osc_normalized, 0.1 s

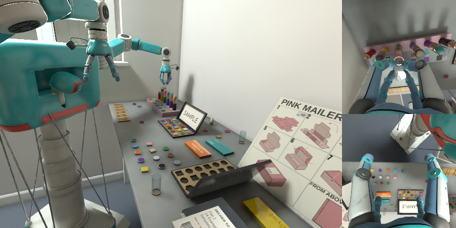R 289 26 306, 0 0 -100, 0 100 0, 126, tips 0 -73 123, 72 0 123, 0 72 123, -72 0 123. L 260 709 189, -1 0 -100, 98 -18 -1, 20, tips 0 16 122, 15 0 123, 0 -18 122, -18 0 122. Base. Camera 775 -503 402, -34 88 -33, 93 37 4

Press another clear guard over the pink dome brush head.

[0.000, 0.000, 0.000, 0.000, 0.000, 0.000, -1.00, 0.000, 0.000, 0.000, 0.000, 0.000, 0.000, 0.000, 0.000, 0.000, 0.000, 0.000, 0.000, 0.001, 0.000, -0.038, 0.002, -0.014, 0.000, 0.92, 0.000, 0.000, 0.000, 0.000, 0.000, 0.000, 0.000, 0.000, 0.000, 0.000, 0.000, 0.000, 0.000, 0.000, 0.000]
